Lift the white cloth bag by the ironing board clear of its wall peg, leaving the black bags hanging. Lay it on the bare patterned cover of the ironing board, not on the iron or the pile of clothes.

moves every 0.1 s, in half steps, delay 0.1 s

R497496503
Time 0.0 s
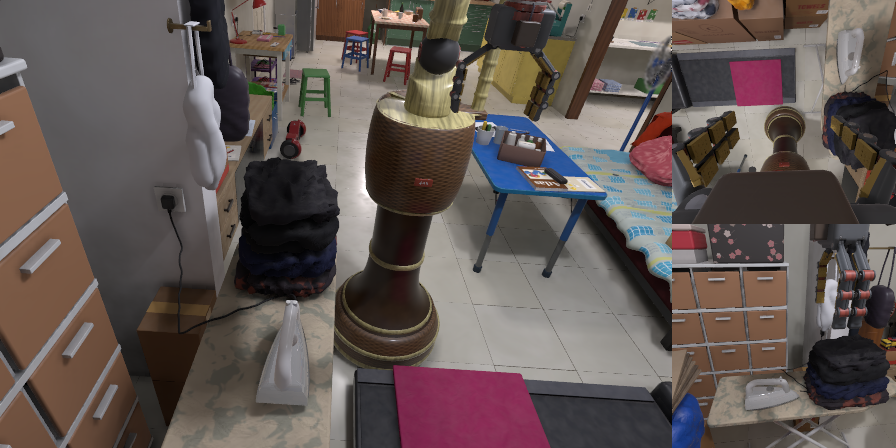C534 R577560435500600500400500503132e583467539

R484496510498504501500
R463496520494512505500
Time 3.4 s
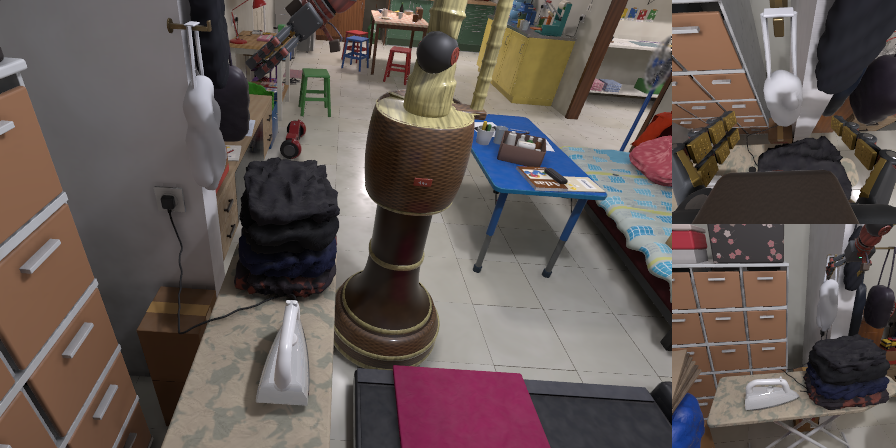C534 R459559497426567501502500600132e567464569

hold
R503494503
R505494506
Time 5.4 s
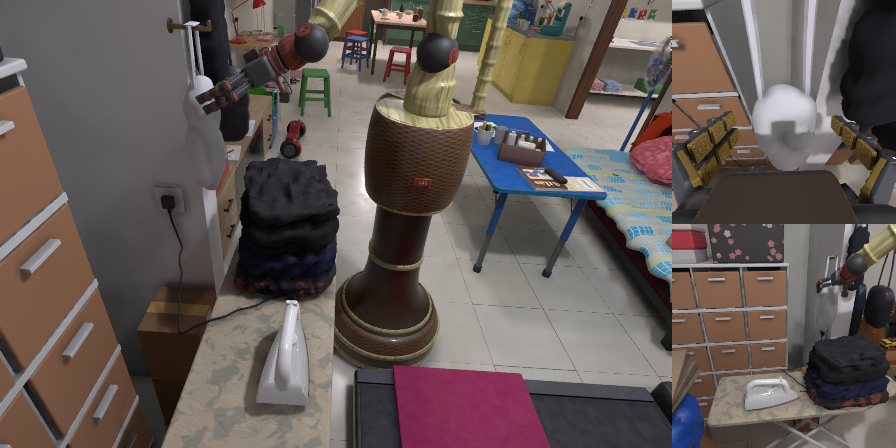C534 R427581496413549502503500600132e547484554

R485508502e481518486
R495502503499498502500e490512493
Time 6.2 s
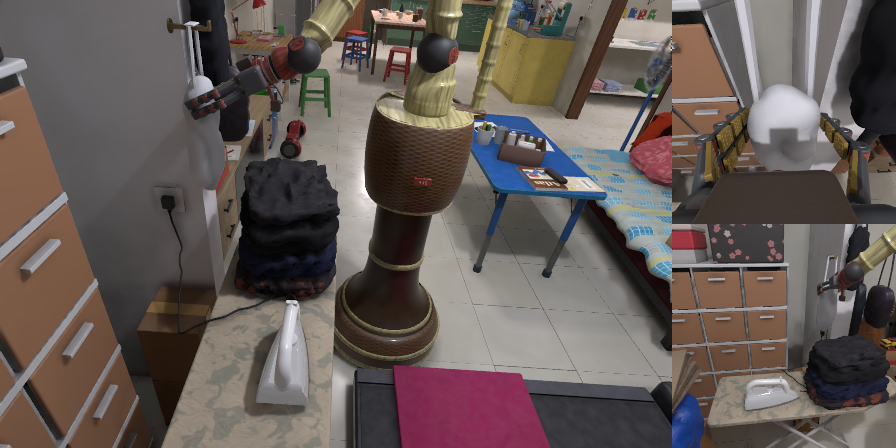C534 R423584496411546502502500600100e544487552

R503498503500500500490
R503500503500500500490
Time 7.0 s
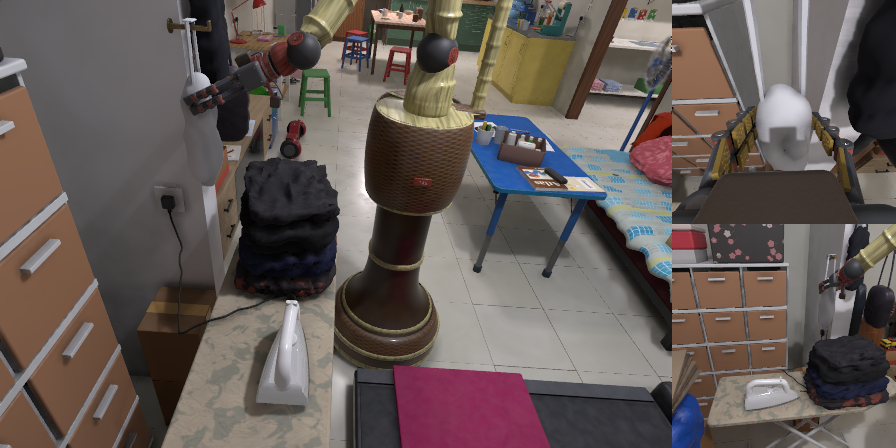C534 R423580496411546502502500600078e545485553

R585450502499500502490
R601480497498500499490
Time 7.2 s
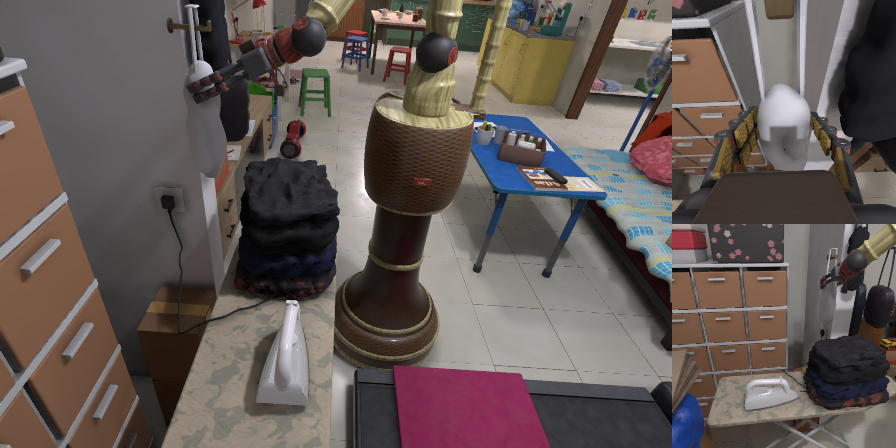C534 R427573496411546502502500600074e550480556

R598508473495506496490
R582520443488510490490
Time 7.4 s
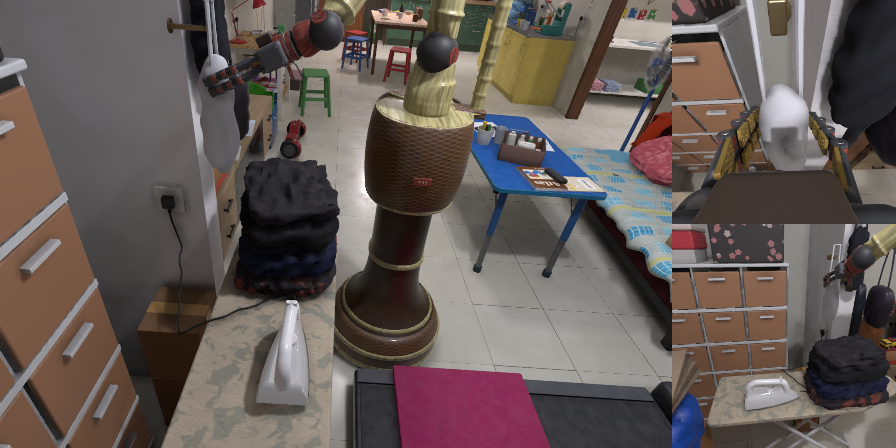C534 R440570496411546501502501600069e558477559

R557530413483516487490
R536532400480518484490
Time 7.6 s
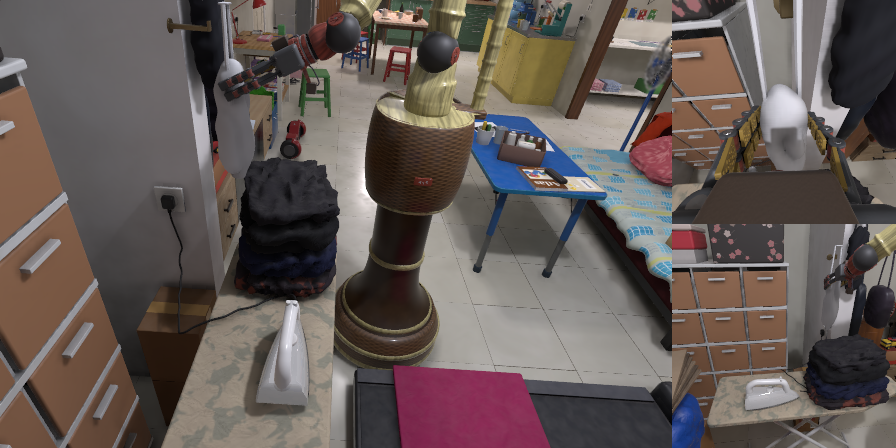C534 R446572491412548502505504600067e558477557

R523532394478520483490
R516530396476518482490
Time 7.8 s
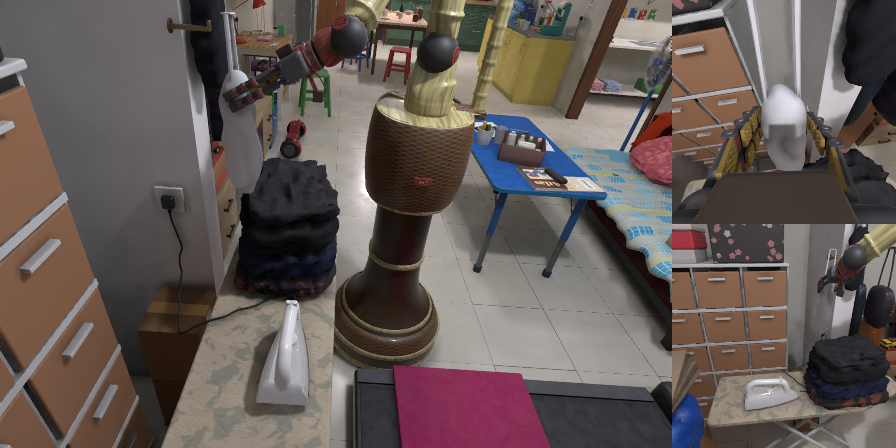C534 R450576481415553505512510599064e557480550

R513532400476518482490
R511534401474518482490
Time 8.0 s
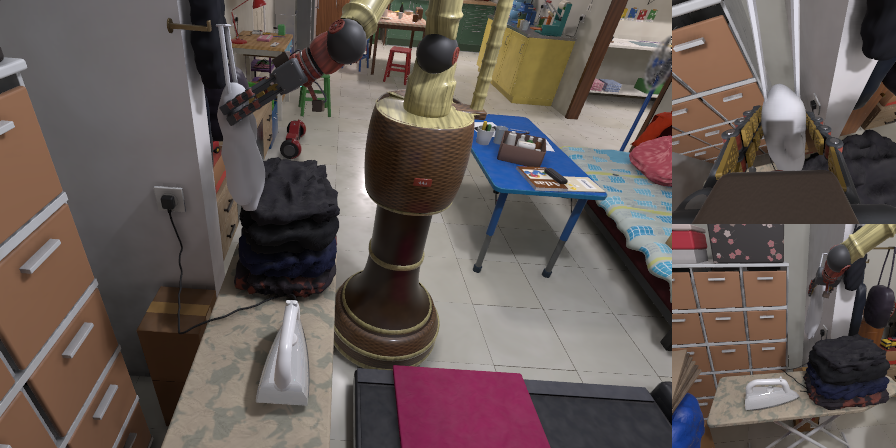C534 R451580470419559506520517596063e554483542

R507542406472520481500
R506548412472520481500
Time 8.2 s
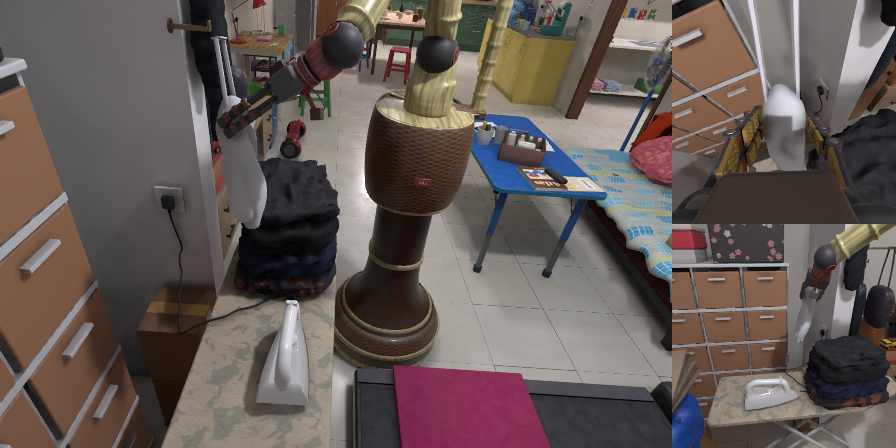C534 R452585457425566506530525592062e550490531

R505554422472520481500
R504558432472520481500
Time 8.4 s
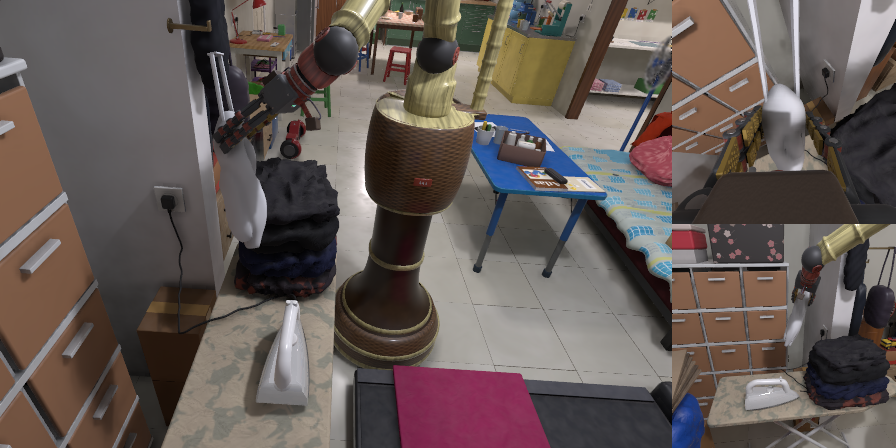C534 R453589450429570506537530588061e549493528

R503560440472520481500
R502562446473522479500
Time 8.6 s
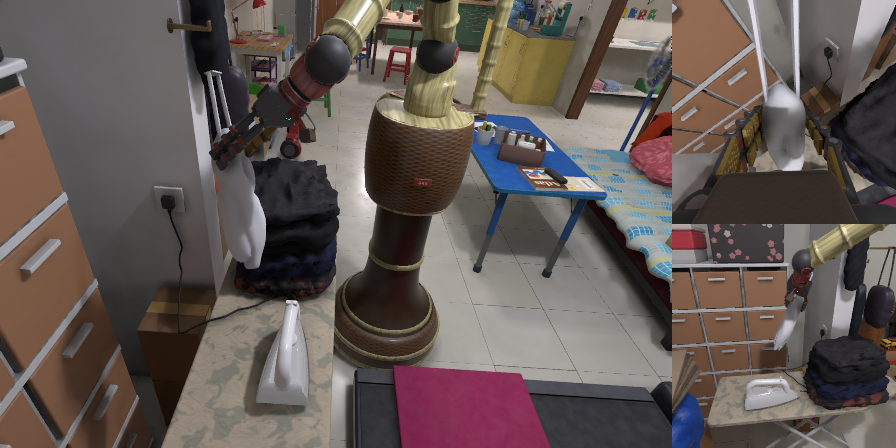C534 R453595442434575505545534582061e546498523

R500564450473522479500
R499568454472522481500
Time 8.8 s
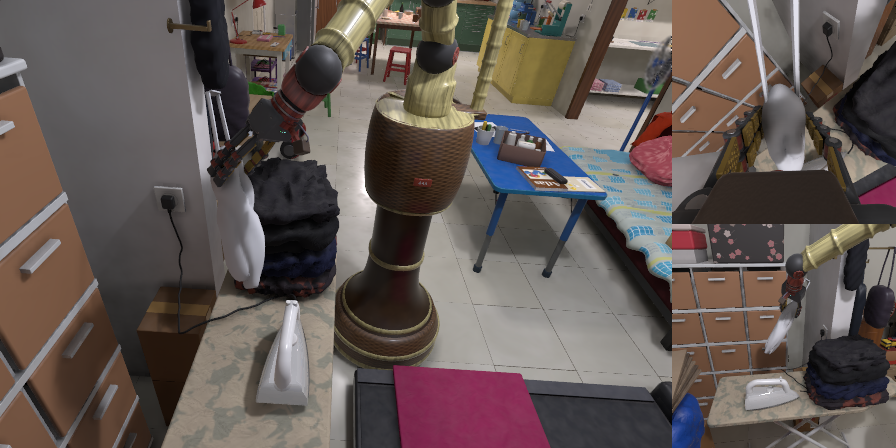C534 R453602436440580503554538575061e543503519

R499572460472520481500
R501572463470520481500
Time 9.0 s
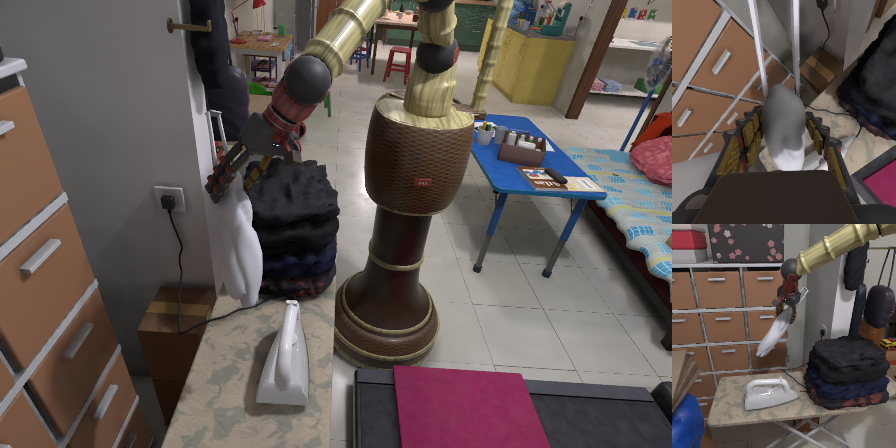C534 R453609431446584500563540567061e540509515

R500572466470522481500
R498574470472522481500
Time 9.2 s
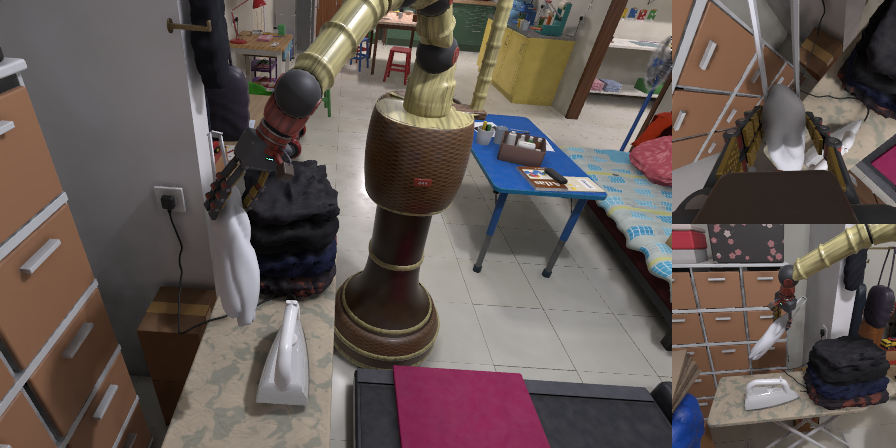C534 R452617427452587495570542558061e537514513

R498574472472522481500
R497576474472520481500
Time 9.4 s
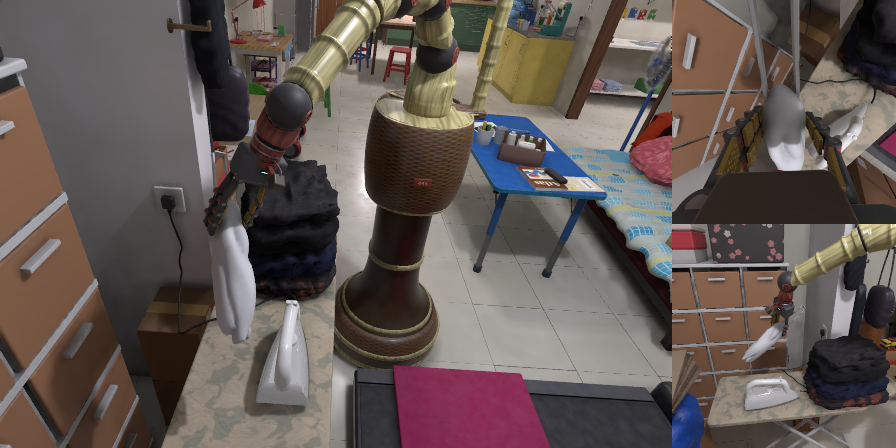C534 R452625423457590491577542548061e534519512

R497576474472522481500
R497578474473522479500
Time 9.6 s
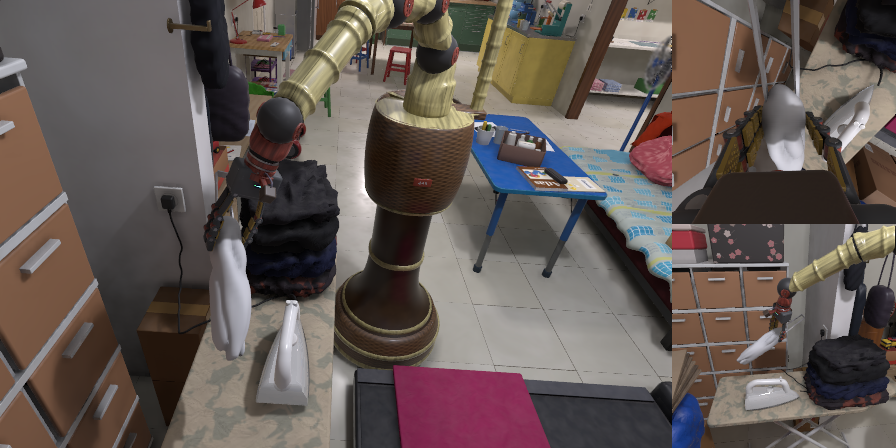C534 R452635419464592484584540536061e530527510

R497578474471522479500
R497576476470522481500
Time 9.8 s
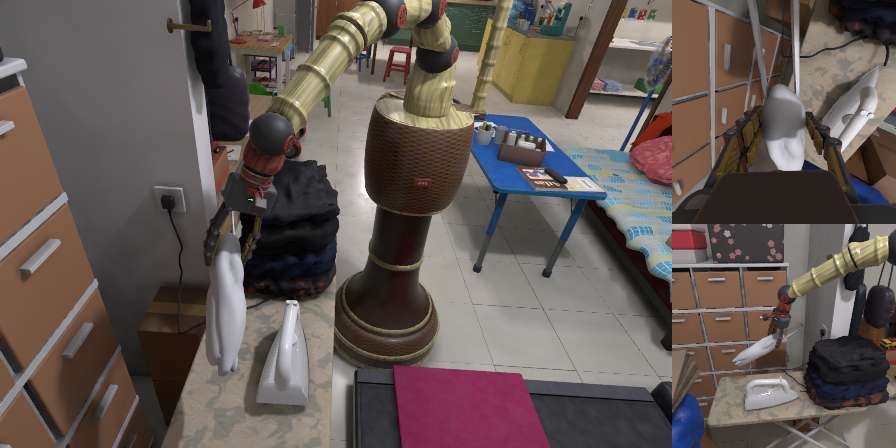C534 R451641417468593480588537528061e528531509

R495574475470522481500
R497574474472522481500
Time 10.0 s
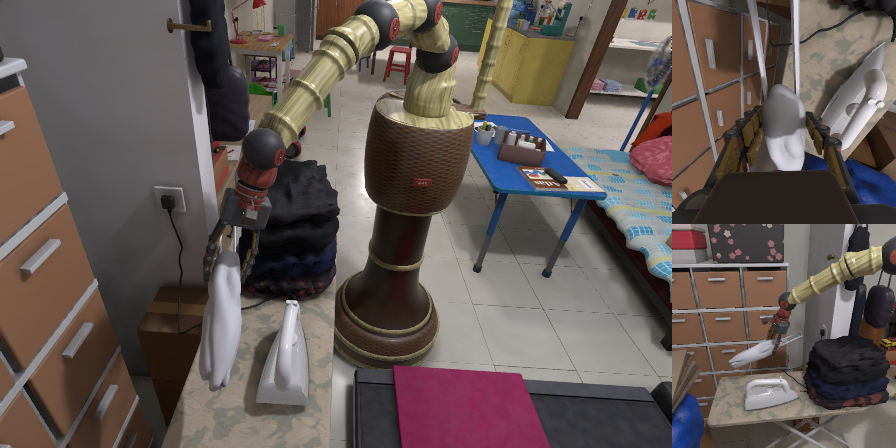C534 R451651413474592472594532515061e524540509

R497570476474520482500
R498564480475518484500
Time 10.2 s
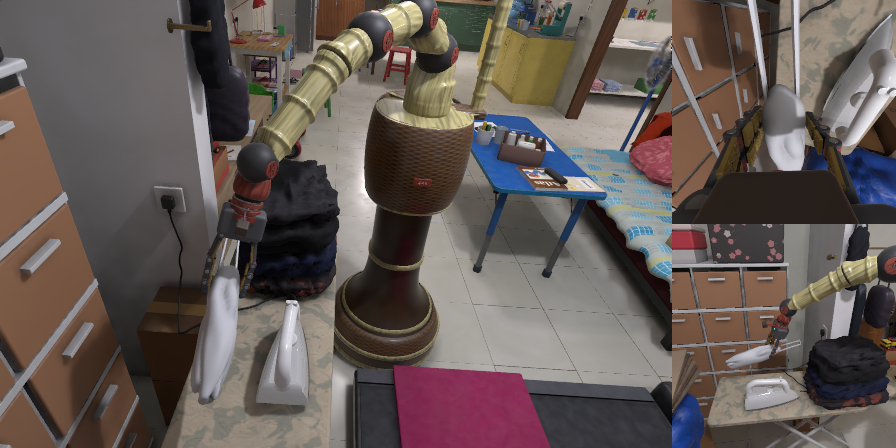C534 R450657411477592467596527508061e523544509

R498550485479516487500
R499538489484512491500
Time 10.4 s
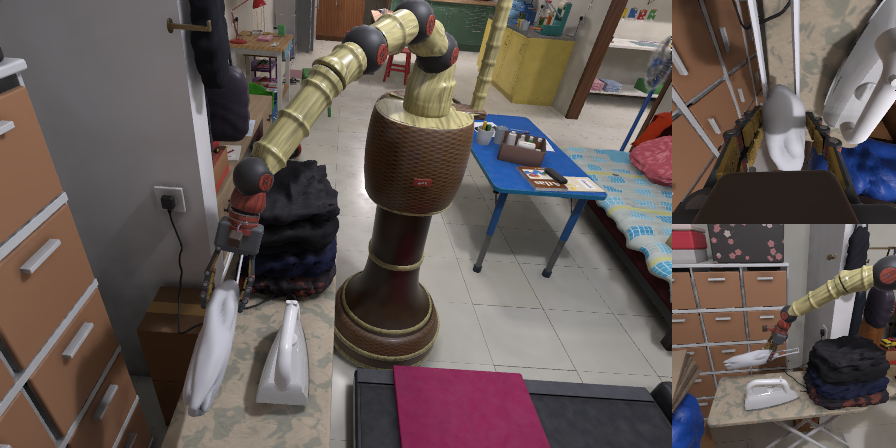C534 R450664408480590461598522500061e521550509

R499520496491506495500
hold
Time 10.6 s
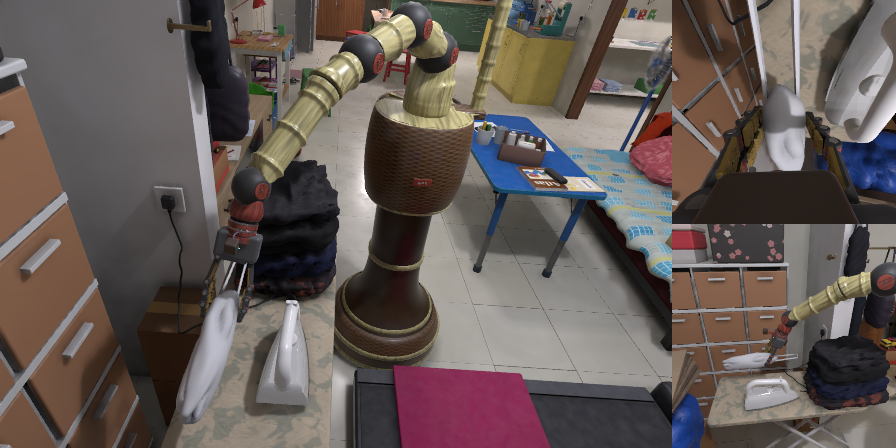C534 R450669406481588457598518494061e520555509

hold
hold
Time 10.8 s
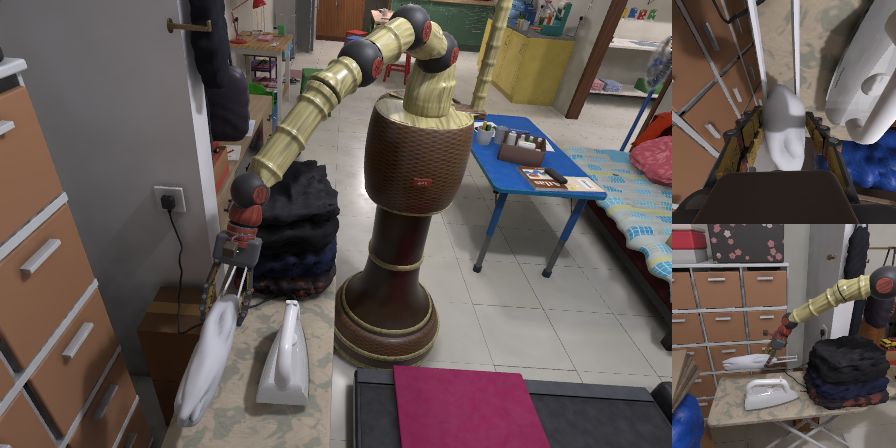C534 R450671406482588456598517493061e519557509

R503494505498502499500
hold
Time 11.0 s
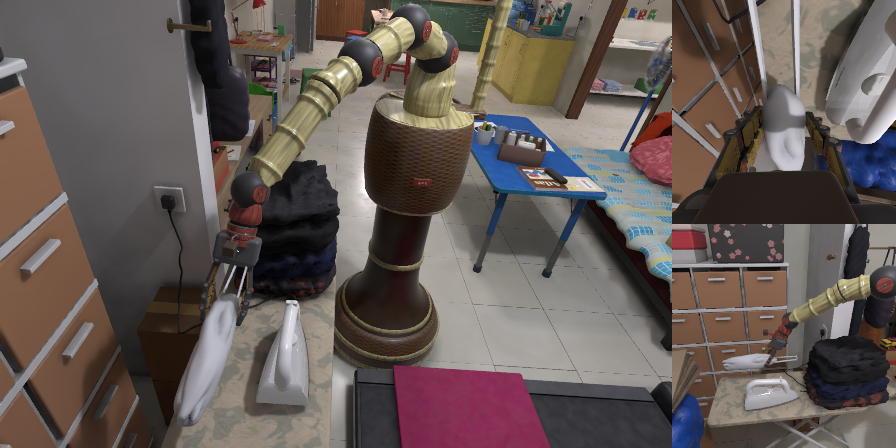C534 R450670406482588456598517493061e519556509

hold
R501522504
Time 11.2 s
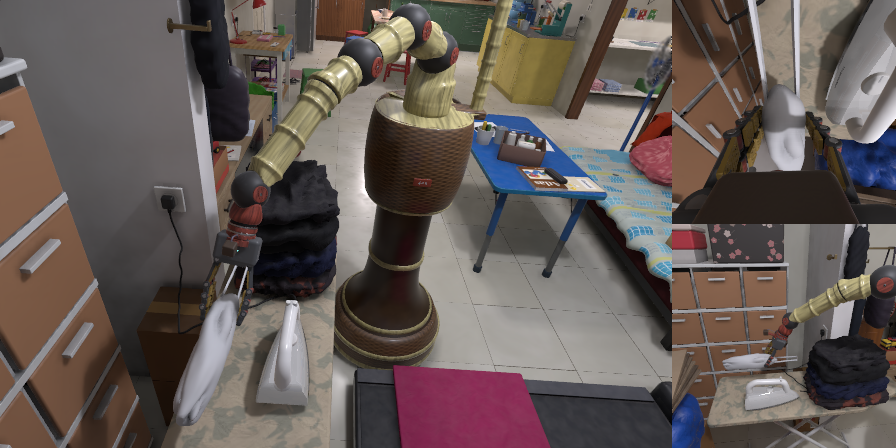C534 R450670406482588456598517492061e519556509

R500552508
R498580512
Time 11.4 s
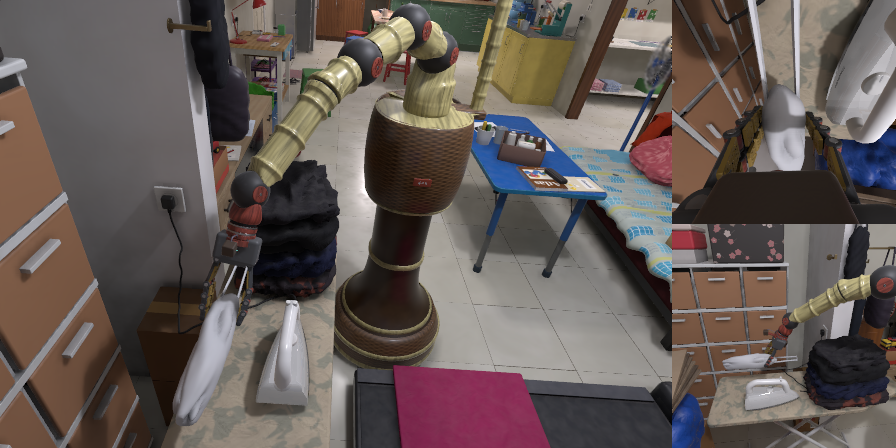C534 R449673407482588456598517492061e519561509

R497582510497500503500
R499574510
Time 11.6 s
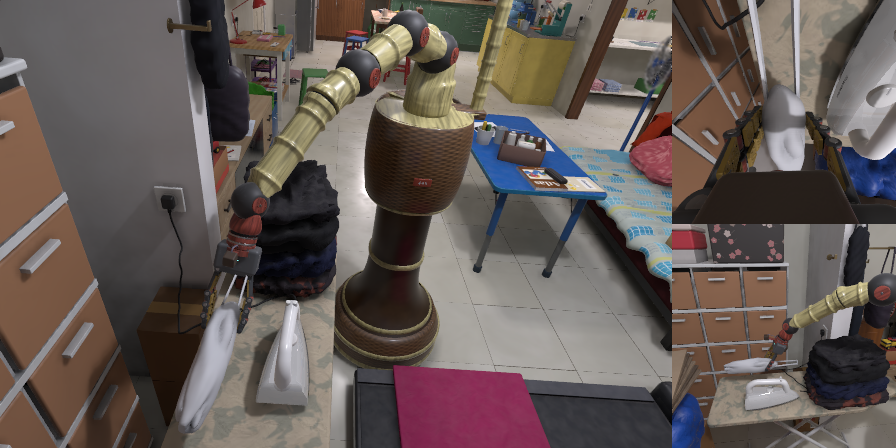C534 R449680407482588456598516492061e518565509

R501560511
R502542509
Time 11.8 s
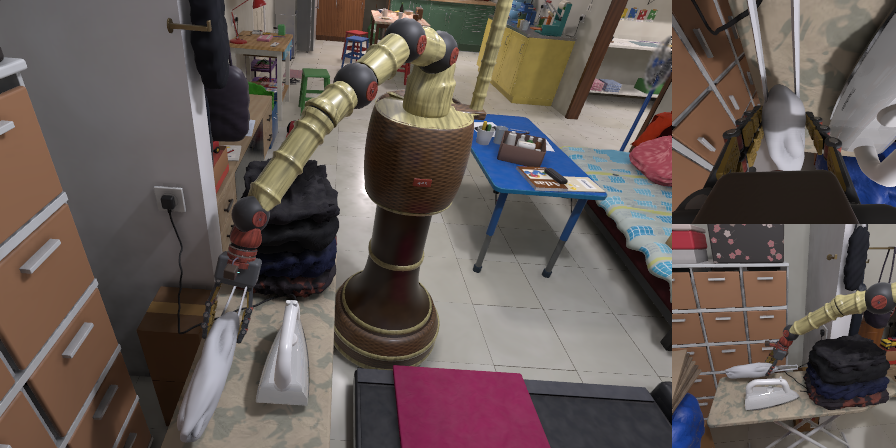C534 R449689408481588456598517493061e518572509

R503534505500500500540
R503528503500500500540
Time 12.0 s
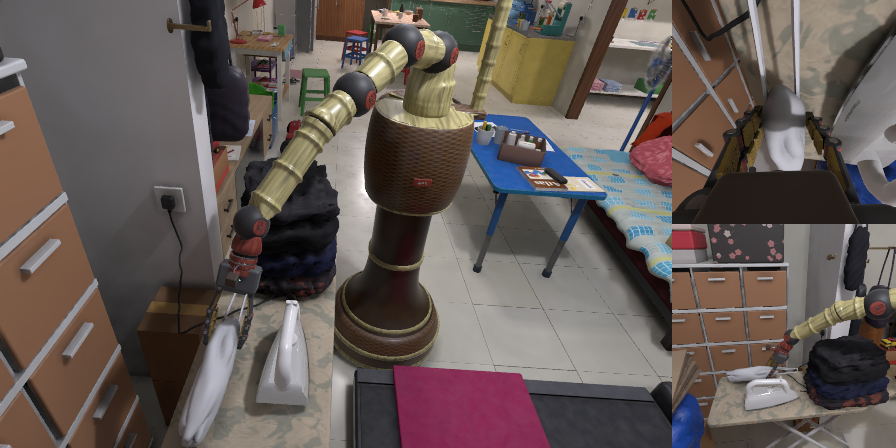C534 R448694408481588456598517492061e518577509

R503524503498500501540
R503510505498500501540
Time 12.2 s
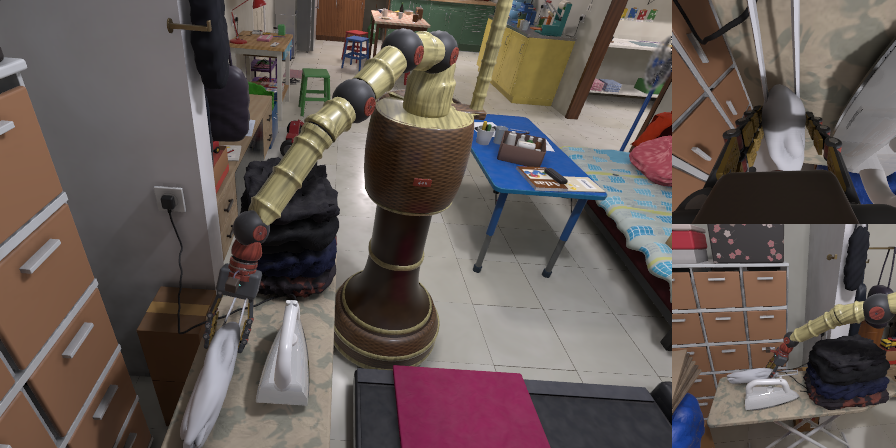C534 R448698408481588456598517493062e518582509

R505502506500500500540
R503496503500500500540
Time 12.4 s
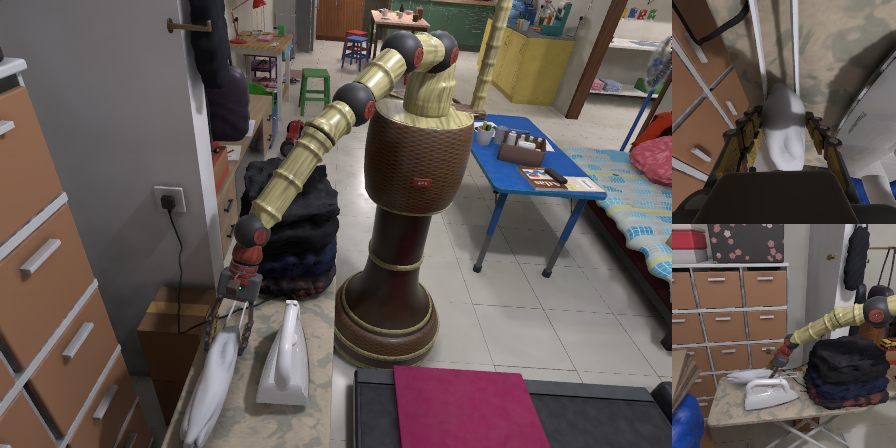C534 R448699408481587455598517492065e518583509

R503494503500500500540
R503494503500500500540
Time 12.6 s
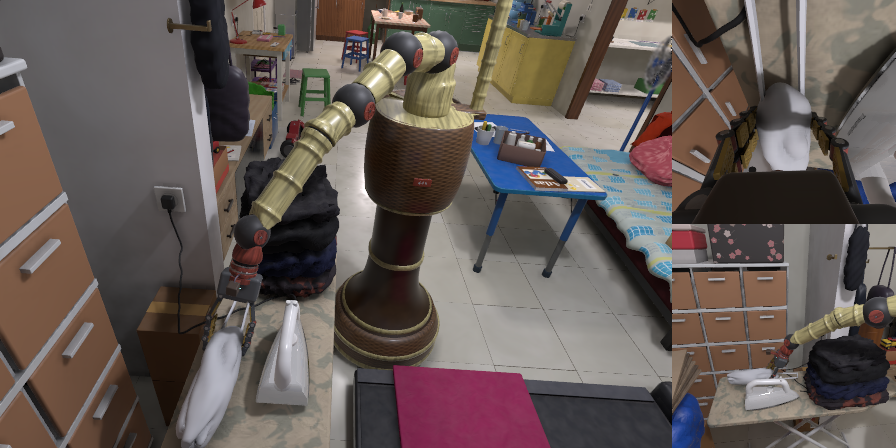C534 R448699408481588456598517492076e518583509

hold
hold
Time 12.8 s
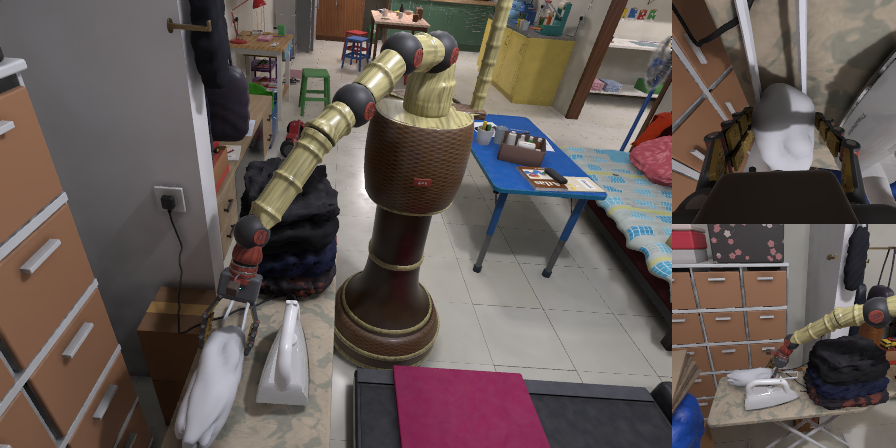C534 R448699408481588456598517492097e518583509

hold
hold
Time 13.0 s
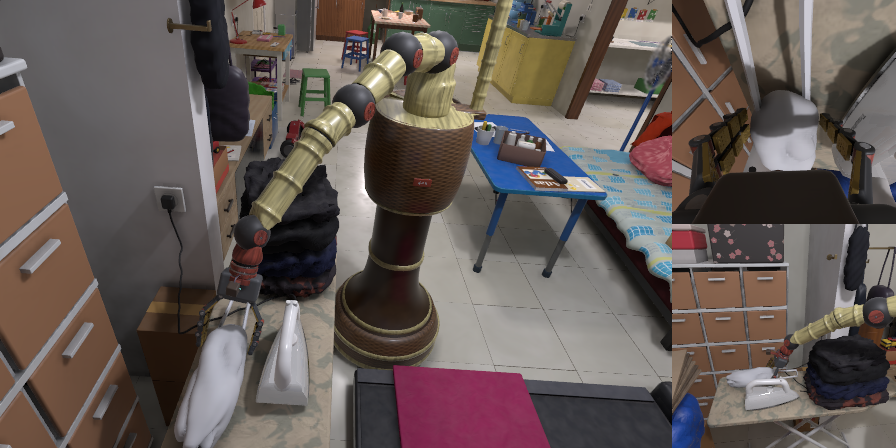C534 R448700408481588456598517492110e518583509

hold
hold
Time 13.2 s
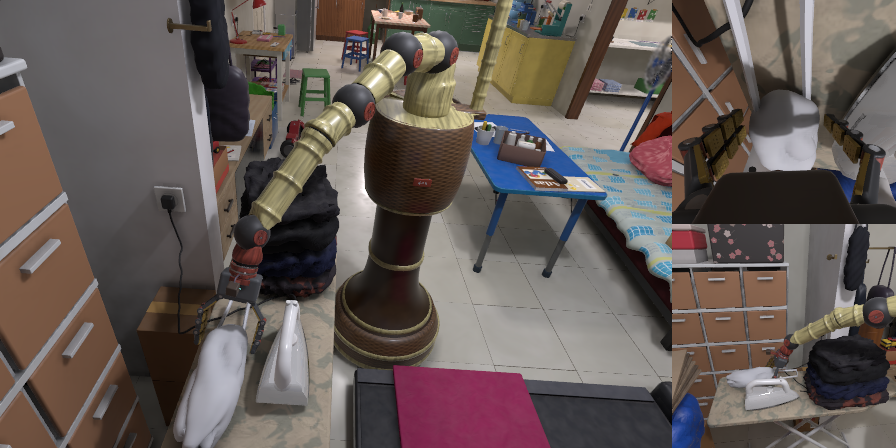C534 R448699408481588456598517492116e518583509

hold
R503492505
hold
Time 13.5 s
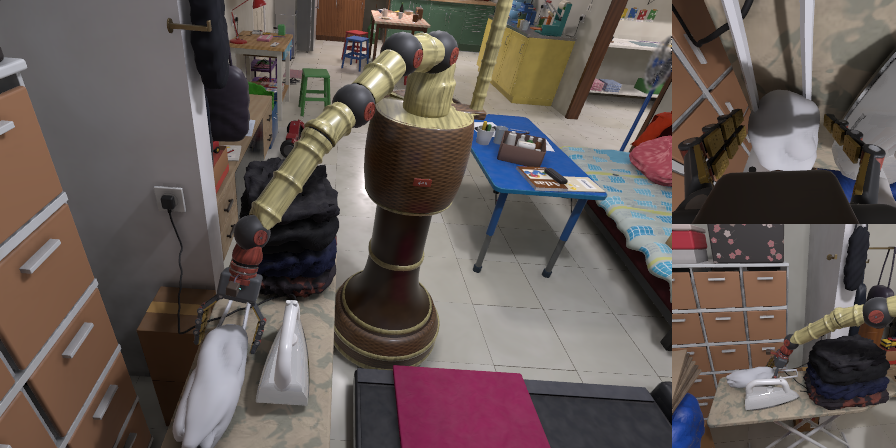C534 R448699408481588456598517492116e518583509

hold
R505494504
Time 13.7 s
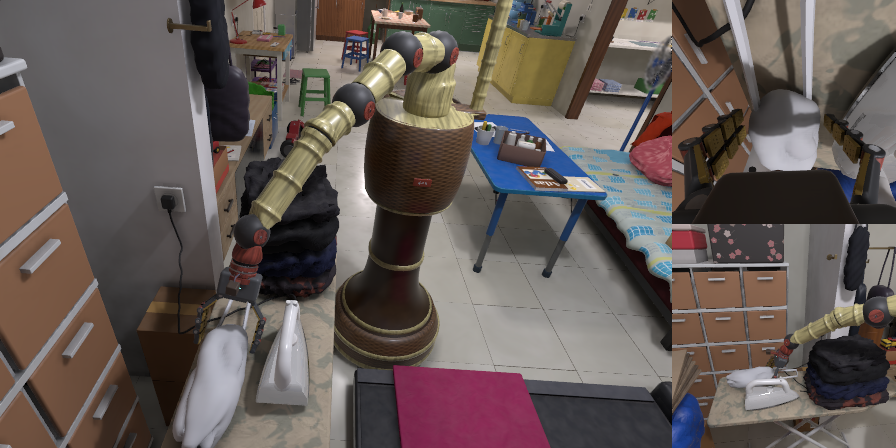C534 R448699408481588456598517492116e518582509

hold
hold
R506472508
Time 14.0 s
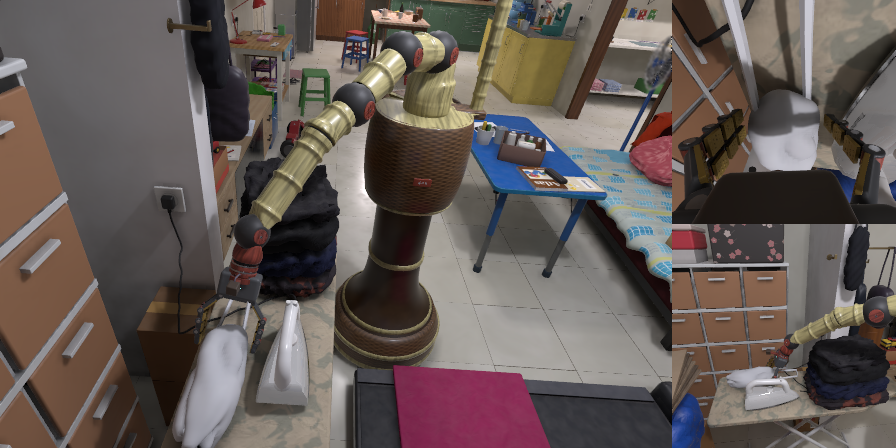C534 R448699408481588456598517492116e518582509

R507448511500500500516
R507420511
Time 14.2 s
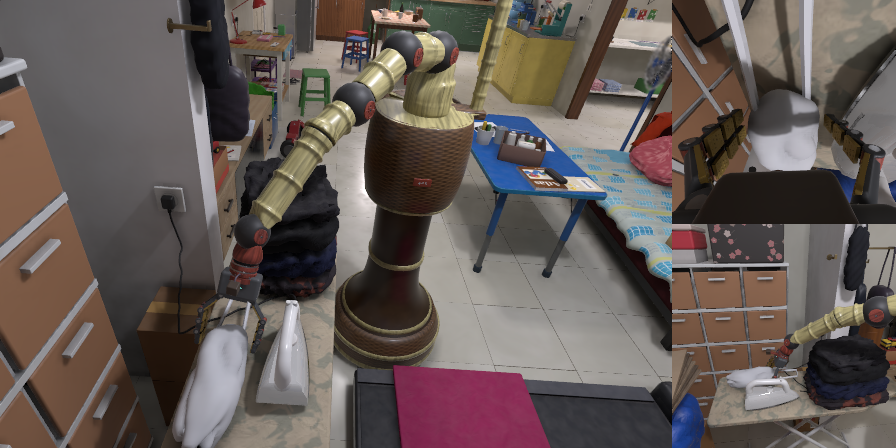C534 R449698409481588456598517492116e518581509

R510414516500498500500
R508402515
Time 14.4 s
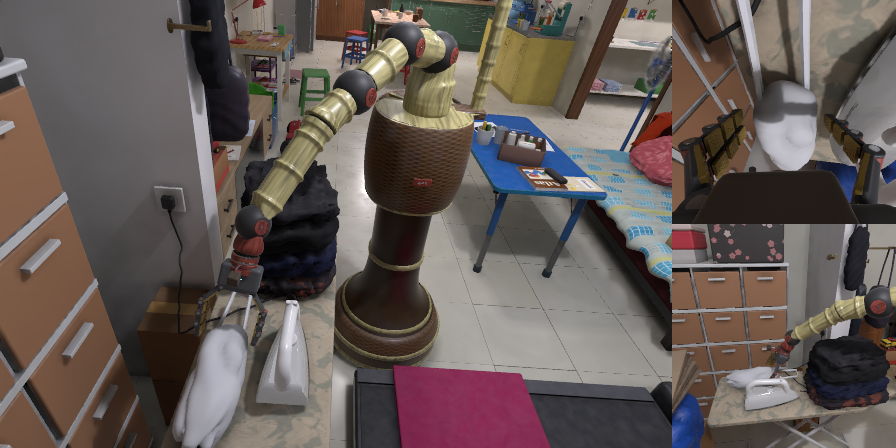C534 R449689410481587455598518492116e518567509

R510398516
R511398514
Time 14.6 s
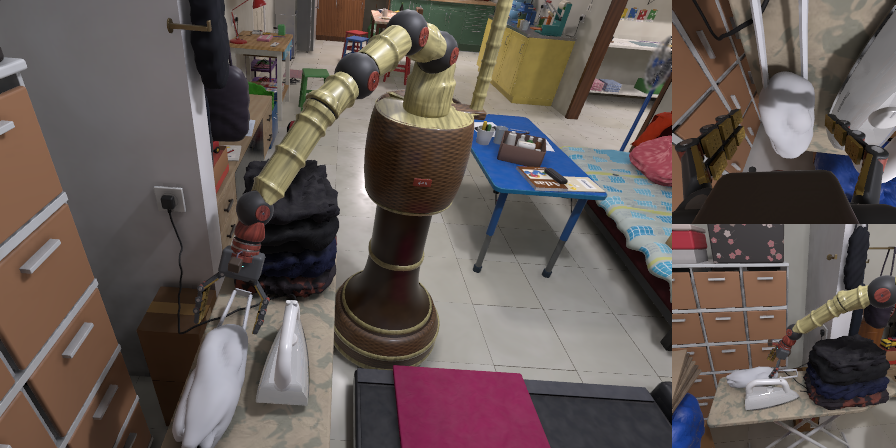C534 R450682411481587455598518493122e519562510

R511404514
R509414511
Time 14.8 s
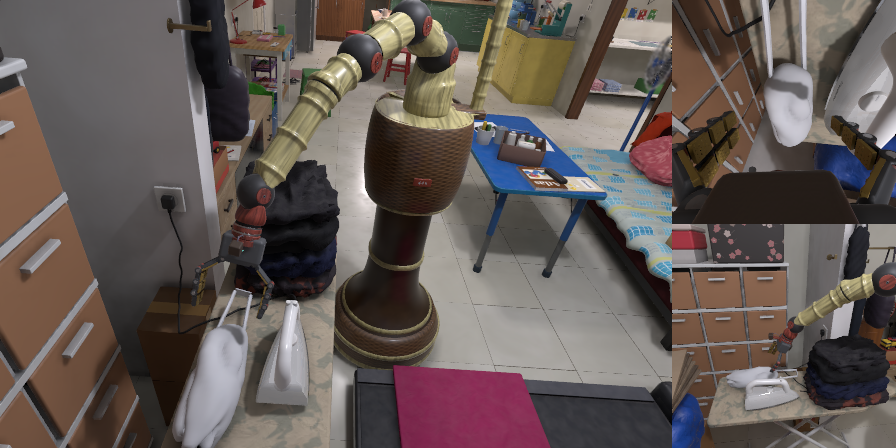C534 R451672412481587455598518493132e519552511

R507430511
R506458508
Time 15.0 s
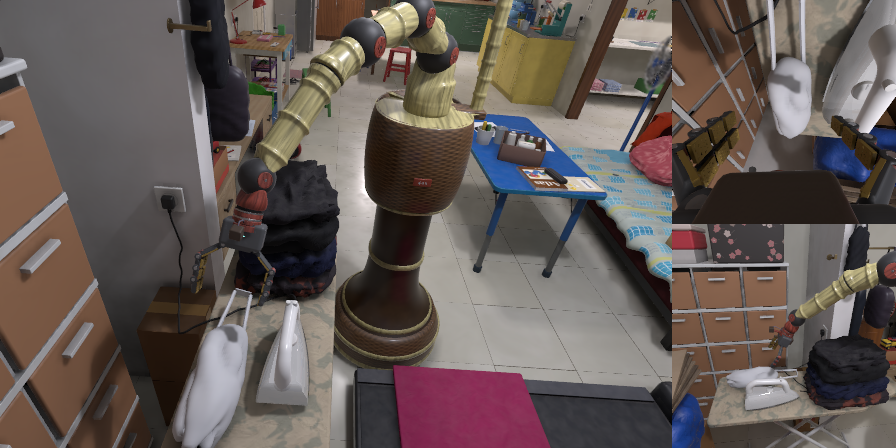C534 R451662413481587455598518493132e521541513

hold
hold
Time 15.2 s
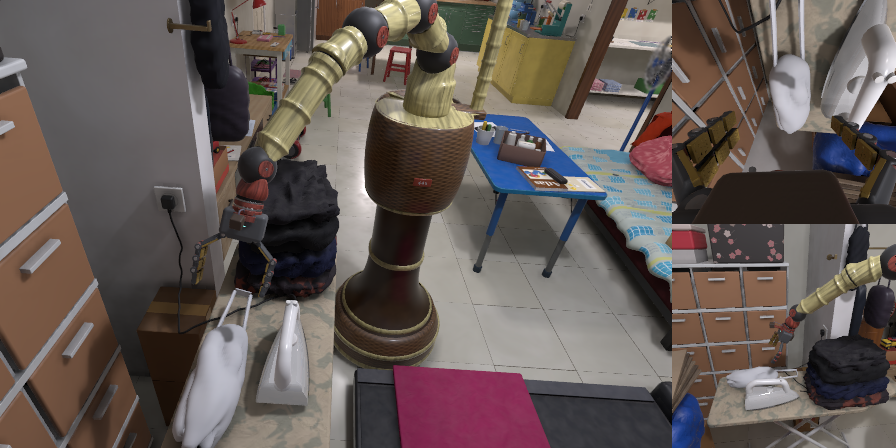C534 R452659414481587455598518493132e521540513

hold
hold
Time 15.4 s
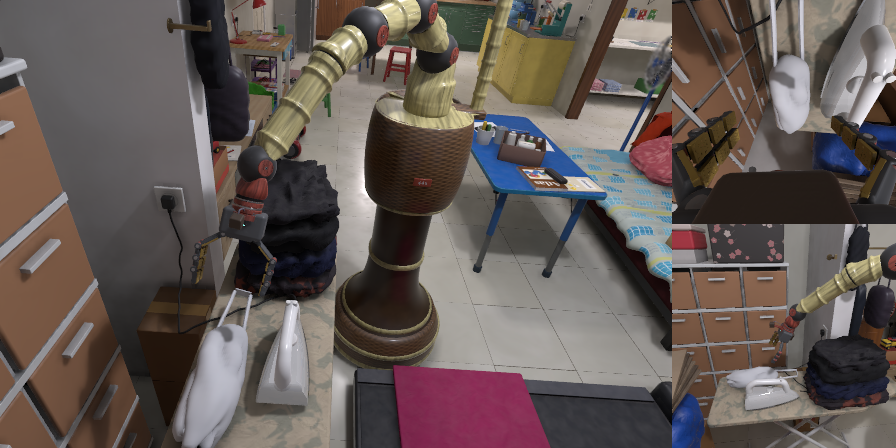C534 R452659414481588456598517493132e521540513

hold
hold
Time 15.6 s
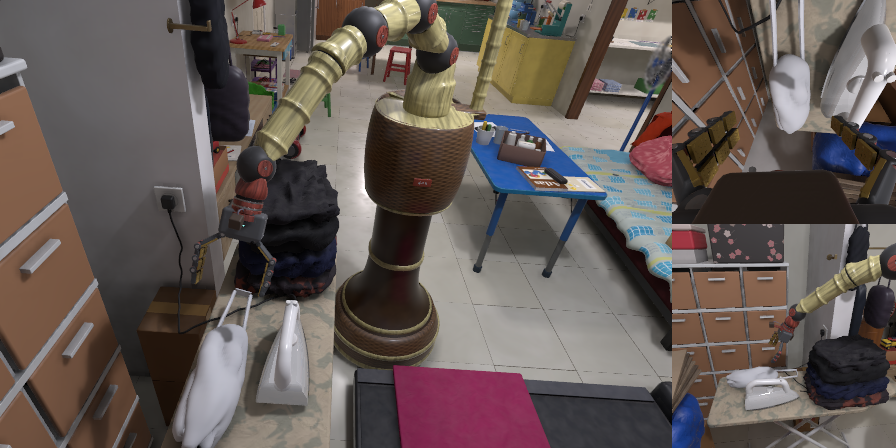C534 R452659414481588456598517493132e521540513

hold
hold
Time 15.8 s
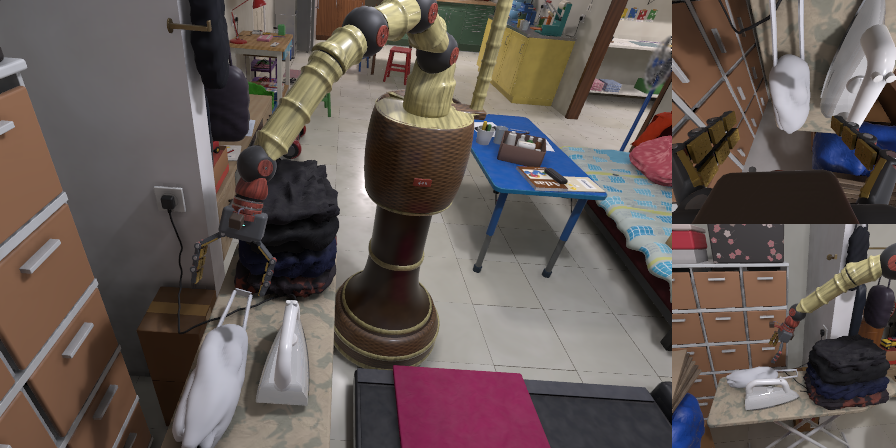C534 R452659414481588456598517493132e521540513

hold
hold
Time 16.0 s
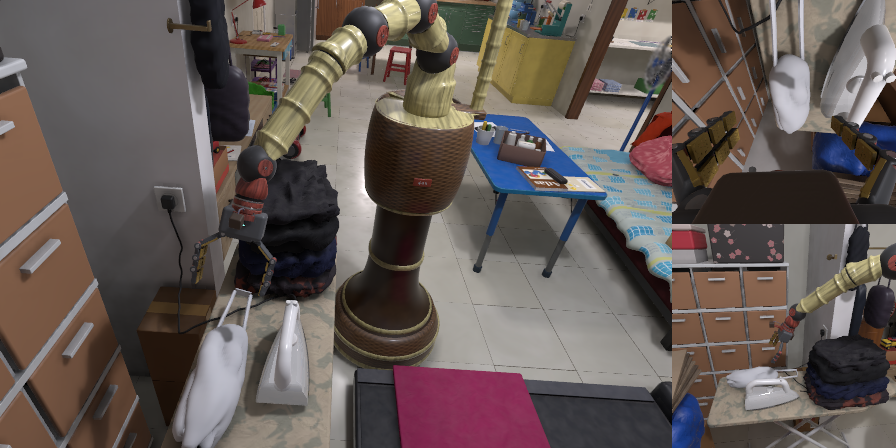C534 R452659414481588456598517493132e521540513

hold
hold
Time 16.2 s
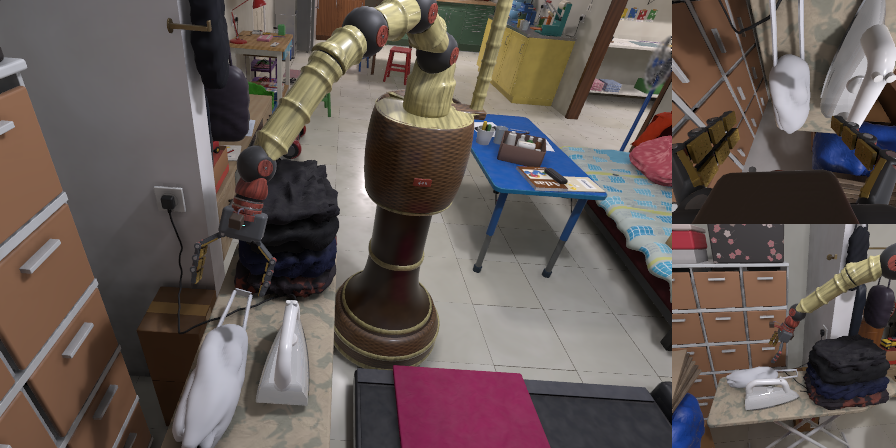C534 R452659414481588456598517493132e521540513

hold
hold
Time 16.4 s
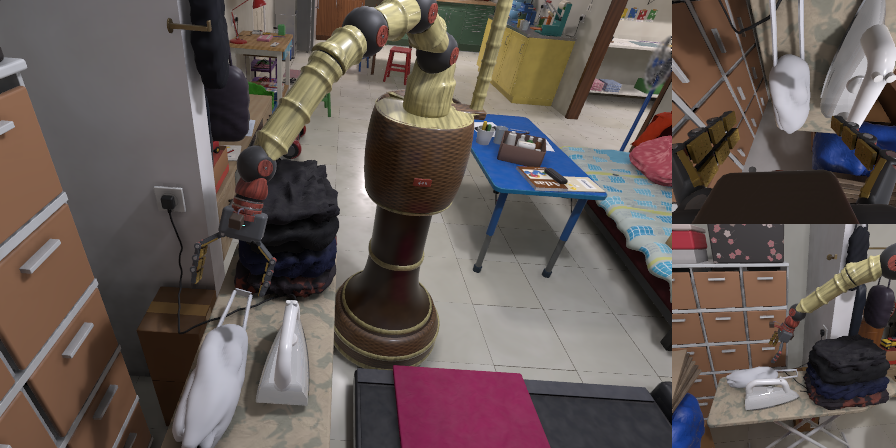C534 R452659414481588456598517493132e521540513

done
